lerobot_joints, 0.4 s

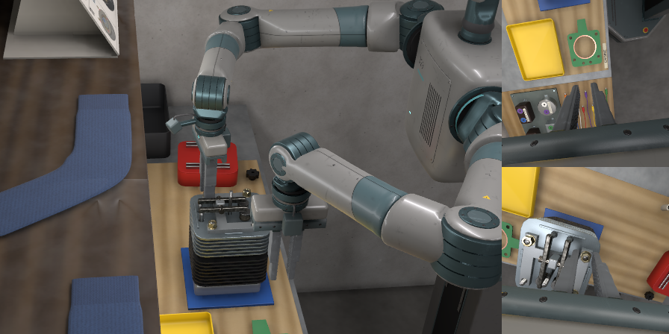R joints 80 23 -84 100 -99 93 68, 587 -55 235, 0 0 -100, 14 -99 -1, 25. L joints 111 62 -108 122 -82 86 -32, 496 337 340, 0 0 -100, -100 0 0, 22. Torso joints 895. Base. Camera 796 1455 1394, -16 -80 -58, -99 15 6
{"right_j1.pos": 80.0, "right_j2.pos": 23.0, "right_j3.pos": -84.5, "right_j4.pos": 100.0, "right_j5.pos": -98.8, "right_j6.pos": 92.8, "right_j7.pos": 68.4, "right_grip.pos": 20, "left_j1.pos": 110.8, "left_j2.pos": 62.3, "left_j3.pos": -107.5, "left_j4.pos": 122.5, "left_j5.pos": -81.9, "left_j6.pos": 85.7, "left_j7.pos": -31.8, "left_grip.pos": 17, "t1.pos": 894.8, "forward.pos": 0.0, "left.pos": 0.0, "turn_left.pos": 0.0}

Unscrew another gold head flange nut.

{"right_j1.pos": 77.6, "right_j2.pos": 22.6, "right_j3.pos": -81.2, "right_j4.pos": 99.9, "right_j5.pos": -100.7, "right_j6.pos": 95.9, "right_j7.pos": 129.9, "right_grip.pos": 20, "left_j1.pos": 110.7, "left_j2.pos": 62.3, "left_j3.pos": -107.6, "left_j4.pos": 122.5, "left_j5.pos": -81.9, "left_j6.pos": 85.7, "left_j7.pos": -31.8, "left_grip.pos": 17, "t1.pos": 894.9, "forward.pos": 0.0, "left.pos": 0.0, "turn_left.pos": 0.0}
